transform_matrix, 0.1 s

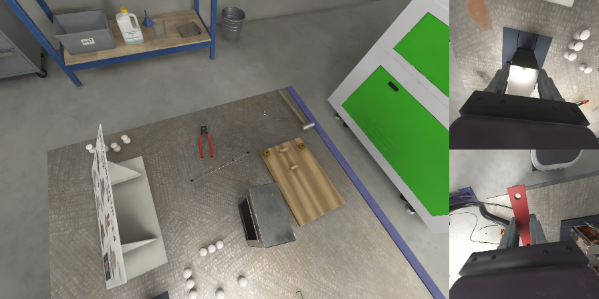R 340 -291 218, -1 0 -100, -9 100 0, 25. L 532 49 144, -2 0 -100, 100 10 -2, 58. Base. Camera 751 222 755, 21 40 -89, 95 -29 9
right matrix: -0.996 -0.086 -0.006 0.340 -0.086 0.996 0.000 -0.291 0.006 0.001 -1.000 0.218; gripper: 0.025
left matrix: -0.096 0.995 -0.016 0.532 0.995 0.096 -0.002 0.049 -0.001 -0.016 -1.000 0.144; gripper: 0.058
base: 0.000 0.000 0.000

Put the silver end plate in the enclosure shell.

right matrix: -0.996 -0.086 -0.006 0.340 -0.086 0.996 0.001 -0.291 0.006 0.002 -1.000 0.218; gripper: 0.001
left matrix: -0.096 0.995 -0.011 0.532 0.995 0.096 -0.011 0.049 -0.010 -0.012 -1.000 0.143; gripper: 0.048
